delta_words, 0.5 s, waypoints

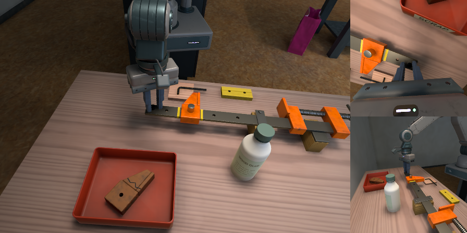R -34 403 401, 1 100 0, -93 1 -38, 20. Camera 475, 4 74 67, 100 -5 0

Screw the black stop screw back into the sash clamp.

R left 1 down 1 away 1 ccw 24
